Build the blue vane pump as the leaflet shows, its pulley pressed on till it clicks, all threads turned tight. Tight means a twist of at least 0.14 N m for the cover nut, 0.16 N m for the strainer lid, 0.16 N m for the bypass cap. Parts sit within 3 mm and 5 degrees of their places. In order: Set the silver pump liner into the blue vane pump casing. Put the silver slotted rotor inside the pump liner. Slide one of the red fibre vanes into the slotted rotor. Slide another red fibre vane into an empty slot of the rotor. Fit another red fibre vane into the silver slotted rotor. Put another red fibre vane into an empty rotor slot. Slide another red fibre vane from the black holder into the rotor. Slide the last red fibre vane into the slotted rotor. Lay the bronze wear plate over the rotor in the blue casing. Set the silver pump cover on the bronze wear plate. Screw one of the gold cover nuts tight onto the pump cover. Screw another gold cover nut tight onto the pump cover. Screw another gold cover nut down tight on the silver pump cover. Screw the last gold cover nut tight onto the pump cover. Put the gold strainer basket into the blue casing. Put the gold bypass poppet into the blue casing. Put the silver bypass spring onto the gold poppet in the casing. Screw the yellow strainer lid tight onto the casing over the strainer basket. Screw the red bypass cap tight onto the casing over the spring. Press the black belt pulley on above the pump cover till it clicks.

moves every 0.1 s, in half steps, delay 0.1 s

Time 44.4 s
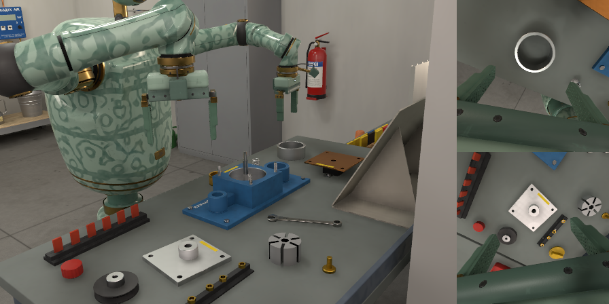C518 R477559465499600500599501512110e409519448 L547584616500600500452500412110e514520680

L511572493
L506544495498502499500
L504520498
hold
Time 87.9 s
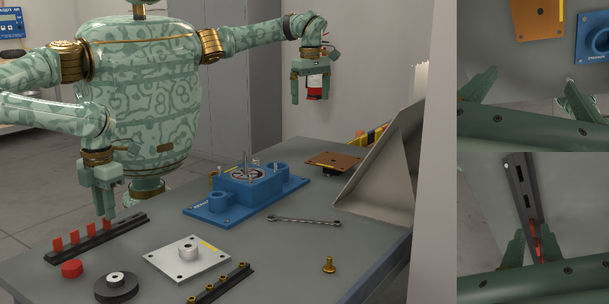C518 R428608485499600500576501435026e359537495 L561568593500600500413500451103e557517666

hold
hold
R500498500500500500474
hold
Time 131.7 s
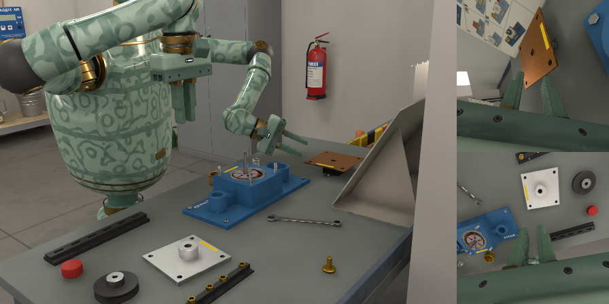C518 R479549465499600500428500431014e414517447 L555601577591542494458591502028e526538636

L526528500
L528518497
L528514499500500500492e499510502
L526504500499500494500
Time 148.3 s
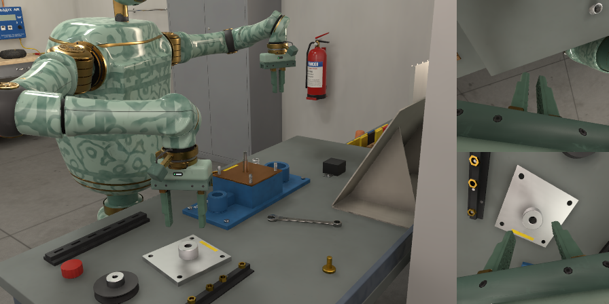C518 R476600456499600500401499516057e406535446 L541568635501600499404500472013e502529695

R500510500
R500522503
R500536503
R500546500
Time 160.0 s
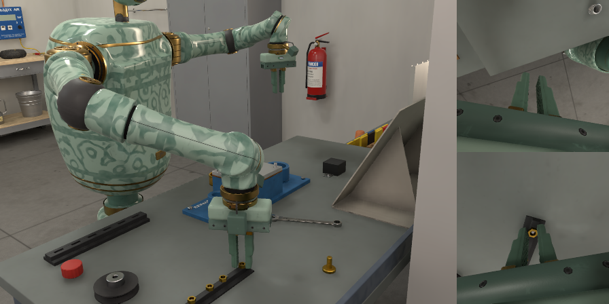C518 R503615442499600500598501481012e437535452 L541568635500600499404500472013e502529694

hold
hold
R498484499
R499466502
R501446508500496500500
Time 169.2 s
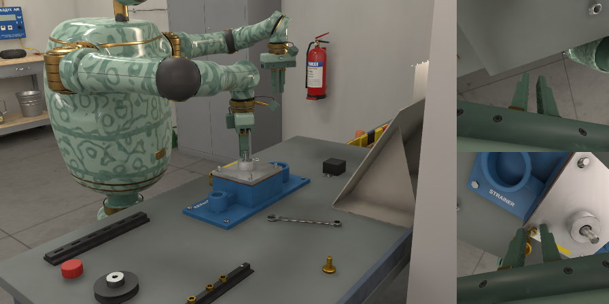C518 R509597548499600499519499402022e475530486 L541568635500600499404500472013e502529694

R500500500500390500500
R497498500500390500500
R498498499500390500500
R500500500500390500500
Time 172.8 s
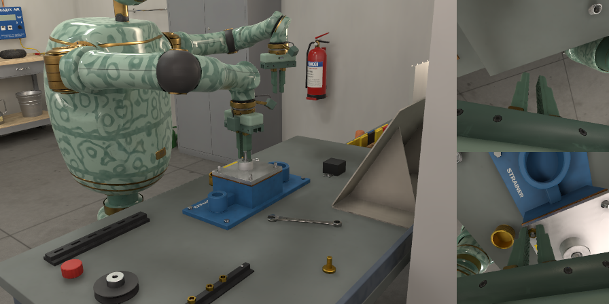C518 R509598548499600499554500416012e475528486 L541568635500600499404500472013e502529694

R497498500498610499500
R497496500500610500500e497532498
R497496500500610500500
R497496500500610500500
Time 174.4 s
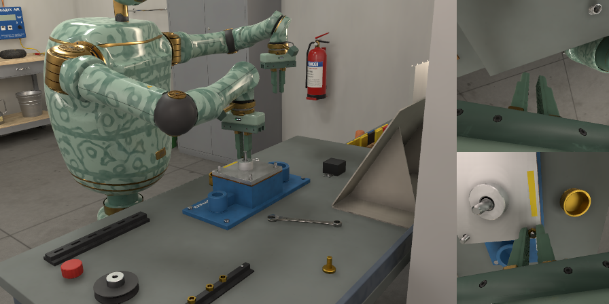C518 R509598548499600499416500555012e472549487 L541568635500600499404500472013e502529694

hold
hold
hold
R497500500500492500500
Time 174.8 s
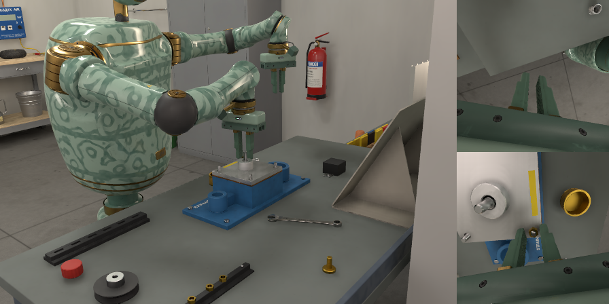C518 R509597548499600499416500554022e473549487 L541568635500600499404500472013e502529694

R497500500500454500500
R500500500500414500500
R500498500500394500500
R498498499500390500500e504474495
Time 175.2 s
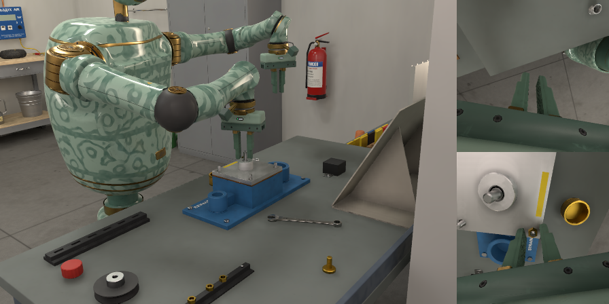C518 R509598548499600499403500525022e473546486 L541568635500600499404500472013e502529694

R497498500500390500500
R499500502500390500500
R500498500500392500500
R500498500500392500500
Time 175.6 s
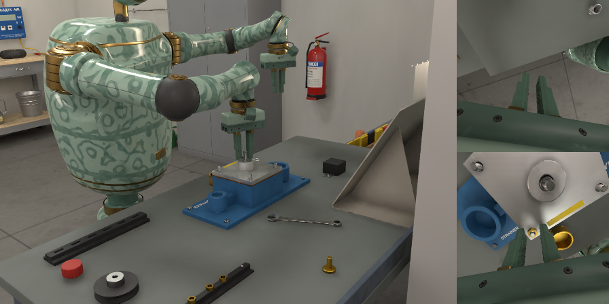C518 R509598548499600499415499447022e474540486 L541568635500600499404500472013e502529694

R497498500502390501500
R497500500502390501500
R500498500500390500500
R500498500501390498500
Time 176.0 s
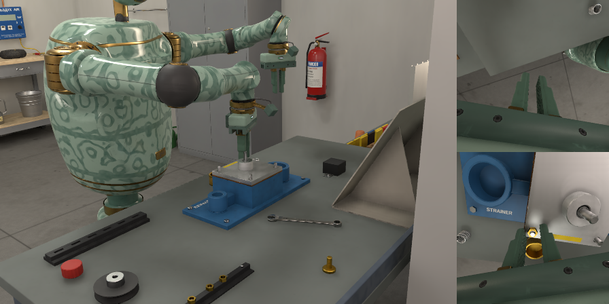C518 R509598548499600499478499402022e475533486 L541568635500600499404500472013e502529694

R499498502500390500500
R498500499500390500500
R500500500500390500500
R500498500502390501500
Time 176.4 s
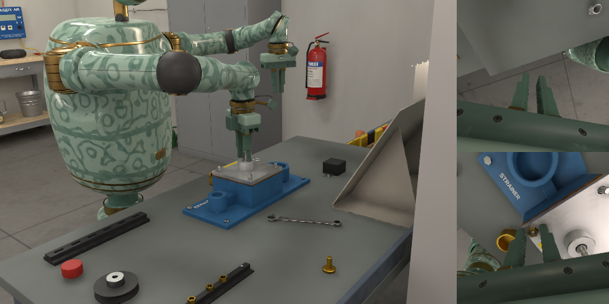C518 R509598548499600499547499412022e476527487 L541568635500600499404500472013e502529694

R499498502502390501500
R497500500500390500500
R498500499500390500500
R500498500500390500500
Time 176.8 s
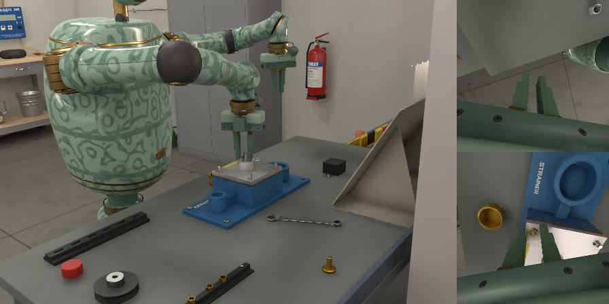C518 R509598548499600499598501482022e476522488 L541568635500600499404500472013e502529694

R500498500500390500500
R497500500500390500500e500490503
R499498502502390501500
R500498500502390501500
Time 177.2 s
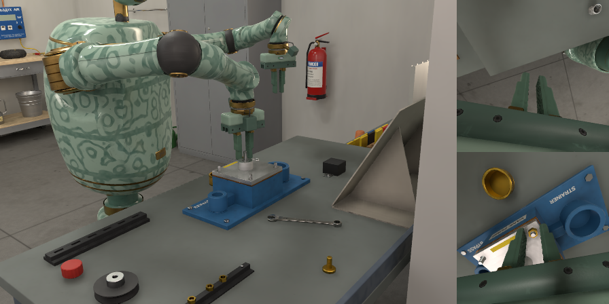C518 R509598548500600498581501559022e476519489 L541568635500600499404500472013e502529694

R500498500500390500500
R498500499500398500500
R497500500500434500500
R500498500
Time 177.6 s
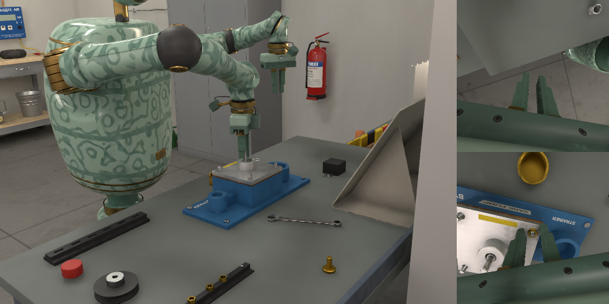C518 R509598548499600499515501599022e476516490 L541568635500600499404500472013e502529694

hold
R500500500500500500478
hold
hold
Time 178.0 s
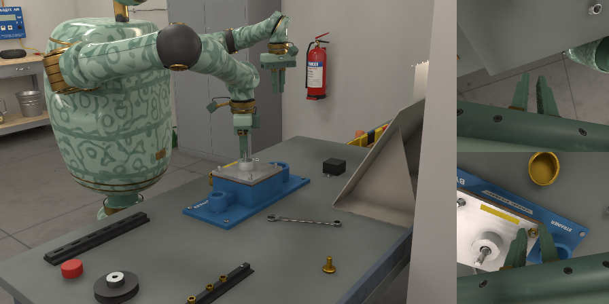C518 R509597547500600499504501600012e476515490 L541568635500600499404500472013e502529694

hold
R499500502500508500500
R499500502500546500500
R499500502500586500500
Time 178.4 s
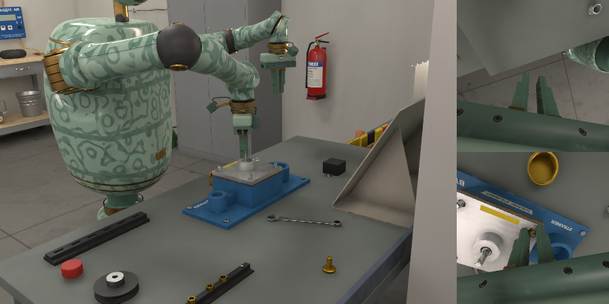C518 R509597547500600499510501600012e476515490 L541568635500600499404500472013e502529694

R500500500500606500500
R500500500500608500500
R498498499500610500500
R498498499500610500500
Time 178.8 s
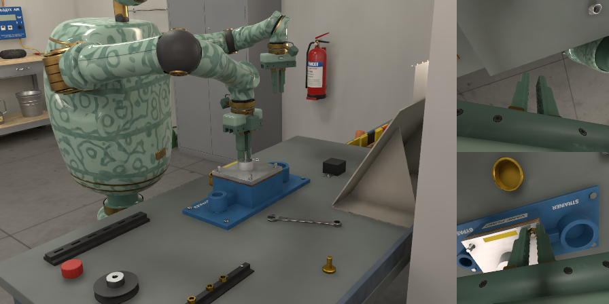C518 R509598548499600499575501566012e476518489 L541568635500600499404500472013e502529694

R498498499500612500500
R498498499500610500500
R498498499500610500500e499524494
R498498499500612500500
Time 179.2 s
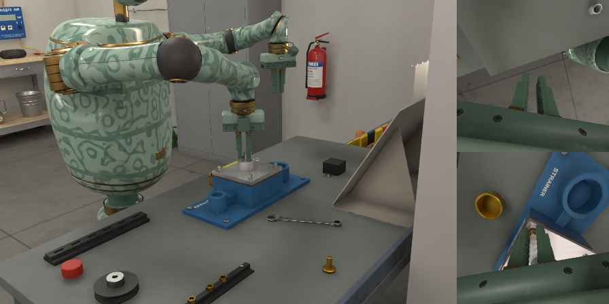C518 R509598548499600499600501491012e476522488 L541568635500600499404500472013e502529694

R498498499500610500500
R498498499500610500500
R497498500500610500500
R497498500500610500500
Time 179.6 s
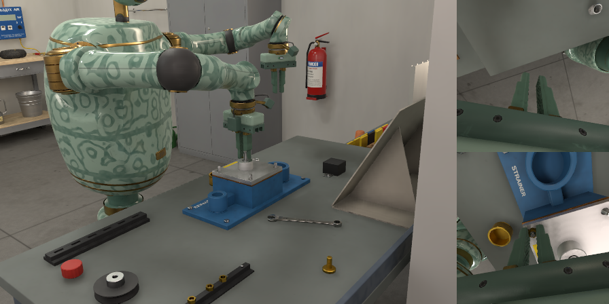C518 R509598548499600499562500422012e476527487 L541568635500600499404500472013e502529694

R497498500500610500500
R497498500500610500500
R497498500500610500500
R497498500500610500500e497532498
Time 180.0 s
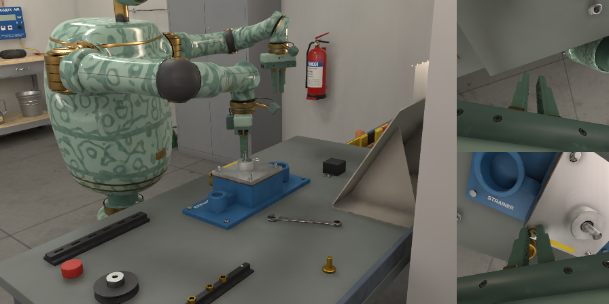C518 R509598548500600499486499401012e475532486 L541568635500600499404500472013e502529694

R497498500500610500500
R497496500500610500500
R498496499500610500500
R498496499500610500500
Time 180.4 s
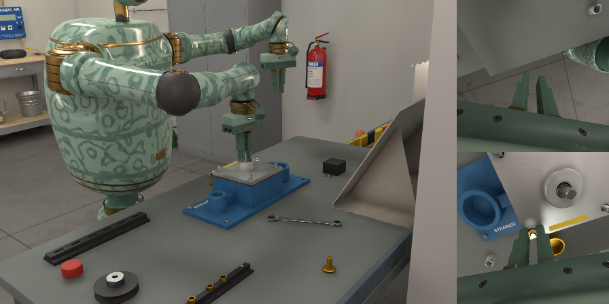C518 R509598548500600499419499441012e474538485 L541568635500600499404500472013e502529694

R498496499500610500500
R500496500500610500500
R500496500500610500500
R500496500500602500500
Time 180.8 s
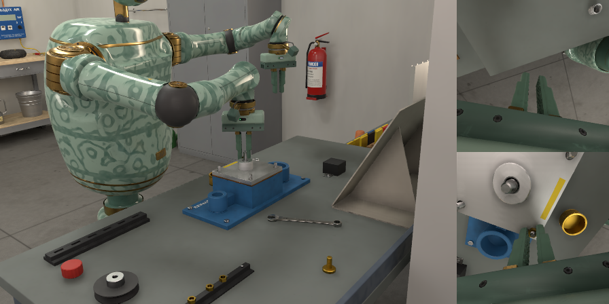C518 R509598548499600499402500518012e473544486 L541568635500600499404500472013e502529694

R500496500500566500500
hold
hold
hold
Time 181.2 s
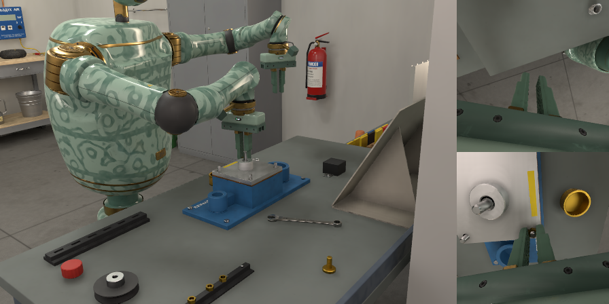C518 R509598548499600499416500554012e473548486 L541568635500600499404500472013e502529694

R500496500501498498510
hold
hold
hold
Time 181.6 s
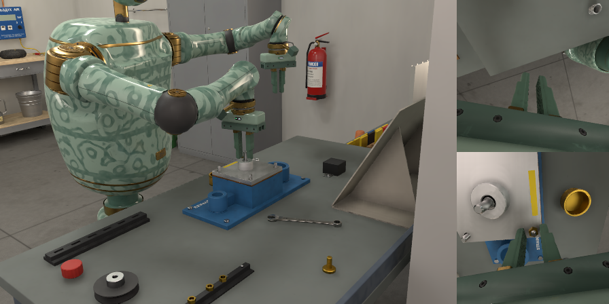C518 R509597548500600499416500554022e473548486 L541568635500600499404500472013e502529694

R497500500499474502500
R497500500500430500500
R500500500500398500500
R500498500500388500500e504472498
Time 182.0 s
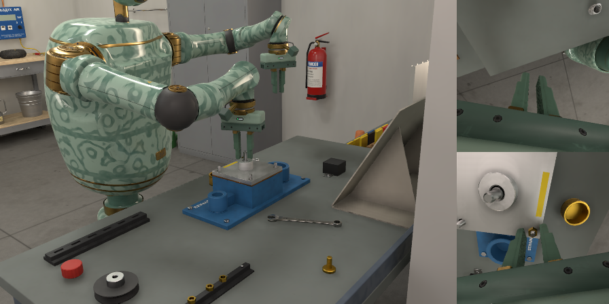C518 R509598548499600499406500533022e473546486 L541568635500600499404500472013e502529694

R500498500500386500500
R497500500500386500500
R497500500500386500500
R499498502500384500500
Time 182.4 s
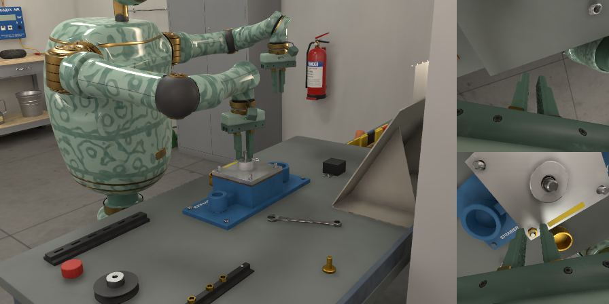C518 R509598548499600499417499444022e474540485 L541568635500600499404500472013e502529694

R500498500500386500500
R500498500500386500500
R498498499502386501500
R497498500502384501500
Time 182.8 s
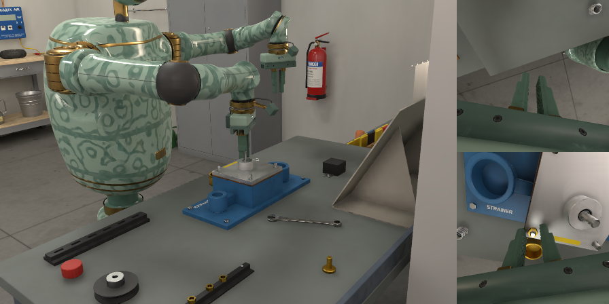C518 R509598548499600499476499403022e475533486 L541568635500600499404500472013e502529694

R499500502500384500500
R499500502500386500500
R500498500500386500500
R498498499500386500500
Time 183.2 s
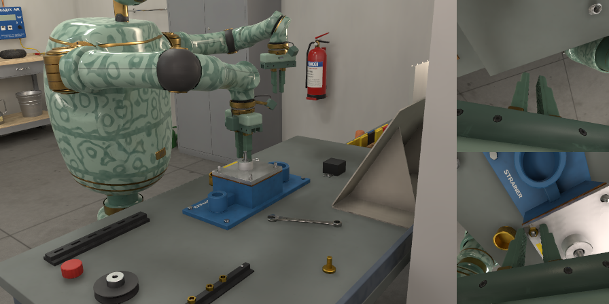C518 R509598548499600499564500423022e476527487 L541568635500600499404500472013e502529694

R498498499500386500500
R500500500502386501500
R500500500502384501500
R500498500500386500500e500488503
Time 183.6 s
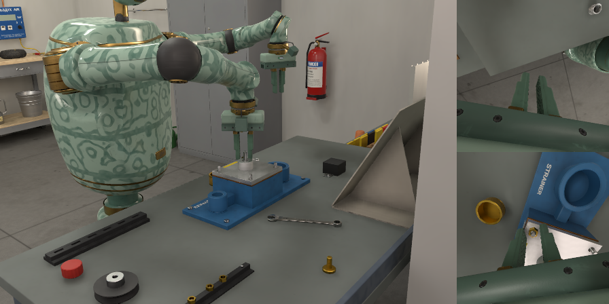C518 R509598547499600499600501496022e476522488 L541568635500600499404500472013e502529694

R497498500500410500478
R497498500500456500500
R498498499500488500500
hold
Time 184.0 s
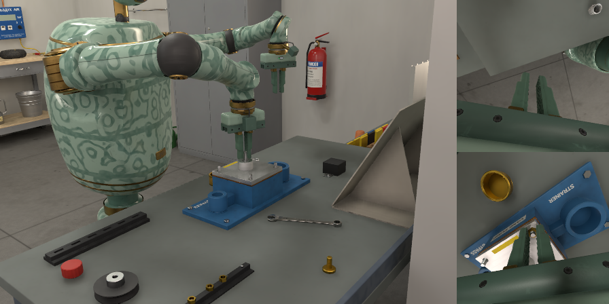C518 R509598548500600499589501546012e476520489 L541568635500600499404500472013e502529694

R498498499500526500500
R498498499500570500500
R498498499500600500500
R498498499500610500500
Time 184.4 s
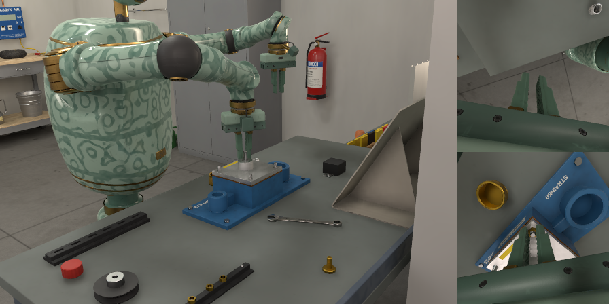C518 R509598548499600499597501525012e476521488 L541568635500600499404500472013e502529694

R498498499500612500500
R498498499500612500500
R497498500500614500500
R497498500500612500500
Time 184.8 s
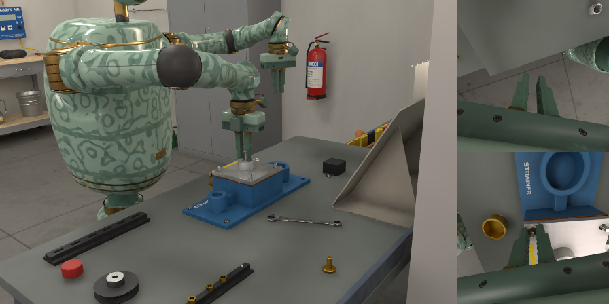C518 R509598548499600499579500439012e476525487 L541568635500600499404500472013e502529694

R497498500500612500500
R497498500500612500500
R497498500500614500500
R497498500500612500500
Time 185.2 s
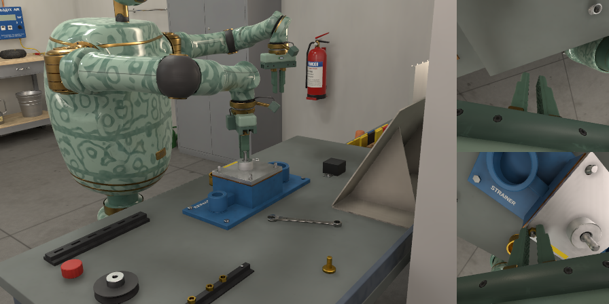C518 R509598548499600499508499400012e475530486 L541568635500600499404500472013e502529694

R497498500500612500500
R497498500500612500500
R498498499500612500500e496536499
R498498499500612500500
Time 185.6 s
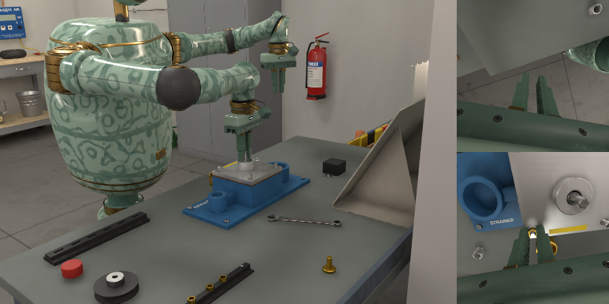C518 R509598548499600499433499426012e475535485 L541568635500600499404500472013e502529694

R498496499500612500500
R498496499500612500500
R500496500500596500500
R500496500500568500500
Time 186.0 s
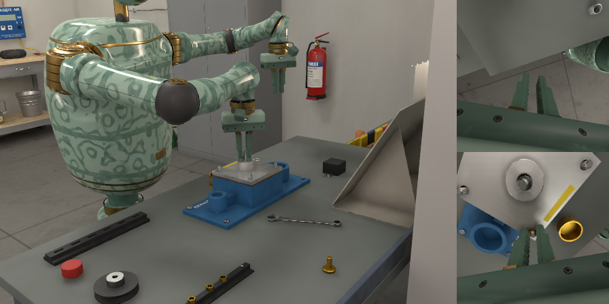C518 R509598548499600499401499488012e474543486 L541568635500600499404500472013e502529694

R500496500500548500500
R500496500500540500500
R500496500500540500500
R500496500501540498500
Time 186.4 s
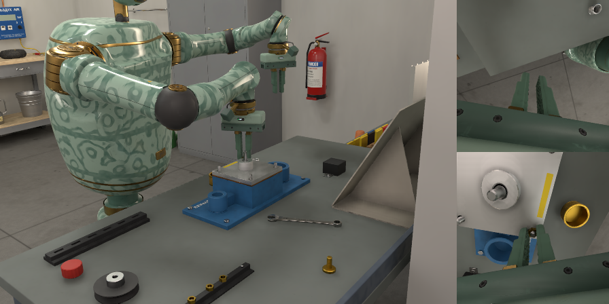C518 R509598548499600499405499531013e473546486 L541568635500600499404500472013e502529694

R500496500501532498500
hold
R500498500500506500500
hold
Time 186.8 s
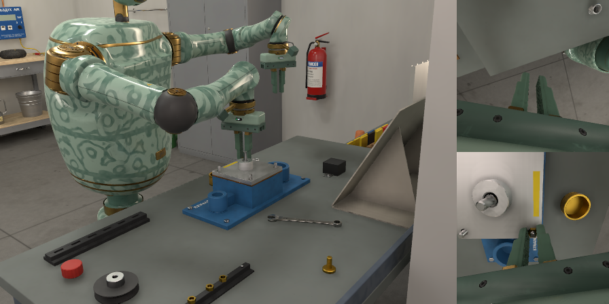C518 R509598548499600499412500547013e473548486 L541568635500600499404500472013e502529694

hold
R500498500500502500510
hold
hold
